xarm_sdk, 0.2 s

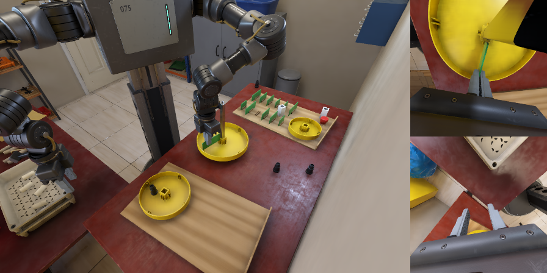R 382 -423 150, 0 0 -100, -97 22 0, 42. L 392 75 82, 0 0 -100, 99 14 0, 2. Base. Camera 938 -217 679, -65 34 -68, 50 87 -5
right.set_servo_cartesian([382.4, -423.1, 150.0, -179.8, 0.1, -102.9])
right.set_gripper_position(322)
left.set_servo_cartesian([392.3, 75.4, 81.9, 180.0, 0.1, 98.2])
left.set_gripper_position(13)
base.move(0.0, 0.0, 0.0)

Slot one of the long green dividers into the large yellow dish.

right.set_servo_cartesian([382.4, -423.0, 150.1, -179.8, 0.1, -102.9])
left.set_servo_cartesian([392.4, 75.2, 76.8, 179.9, 0.2, 98.3])
left.set_gripper_position(0)
base.move(-0.1, 0.0, 0.0)
